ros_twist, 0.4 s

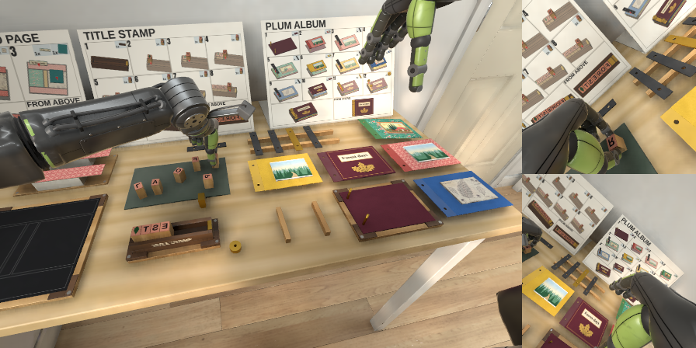R 420 -327 278, 0 0 -100, 100 0 0, 96, tips 15 -12 123, 21 106 124, 4 106 125, -13 107 122, -28 104 102. L 591 -46 35, 0 0 -100, -98 21 0, 6, tips 15 -30 124, 16 -60 125, 7 -44 71, -10 -40 63, -21 -39 57. Base. Camera 102 -26 417, 70 -21 -68, -28 -96 0

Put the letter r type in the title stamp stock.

right_twist: {linear: {x: 0.000, y: 0.000, z: 0.000}, angular: {x: 0.00, y: 0.00, z: 0.00}}
right_gripper: {position: 0.096}
right_thumb: {thumb_x: 0.000, thumb_y: 0.000, thumb_z: 0.000}
right_index: {index_x: 0.000, index_y: 0.000, index_z: 0.000}
right_middle: {middle_x: 0.000, middle_y: 0.000, middle_z: 0.000}
right_ring: {ring_x: 0.000, ring_y: 0.000, ring_z: 0.000}
right_little: {little_x: 0.000, little_y: 0.000, little_z: 0.000}
left_twist: {linear: {x: 0.000, y: -0.002, z: 0.062}, angular: {x: -0.02, y: 0.01, z: -0.07}}
left_gripper: {position: 0.000}
left_thumb: {thumb_x: 0.000, thumb_y: 0.000, thumb_z: 0.000}
left_index: {index_x: -0.001, index_y: 0.003, index_z: -0.001}
left_middle: {middle_x: 0.000, middle_y: 0.000, middle_z: -0.007}
left_ring: {ring_x: 0.000, ring_y: 0.000, ring_z: -0.007}
left_little: {little_x: -0.002, little_y: 0.000, little_z: -0.004}
cmd_vel: {linear: {x: 0.000, y: 0.000}, angular: {z: 0.000}}
